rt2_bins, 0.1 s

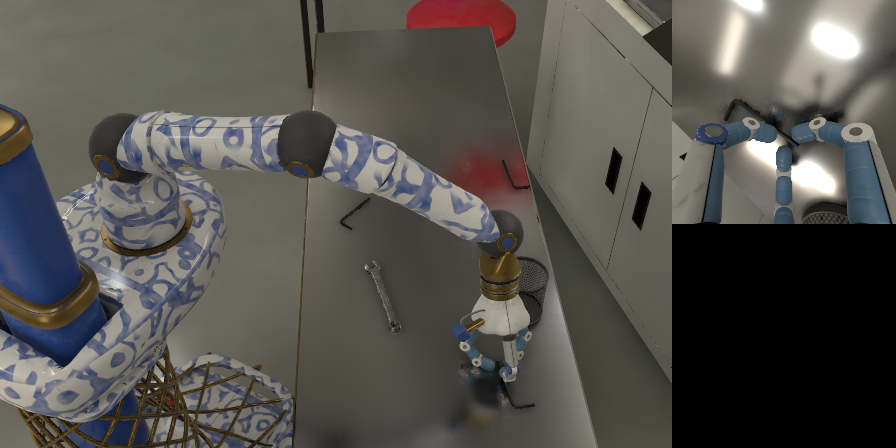R 182 -627 753, -25 -21 -95, 71 62 -32, 19, tips 0 -17 132, 16 9 132, -15 9 133. Camera -619 -870 1855, 60 42 -68, 52 -85 -5

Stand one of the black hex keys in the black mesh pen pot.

0 128 128 127 128 128 128 234 128 130 128 126 127 128 130 127 128
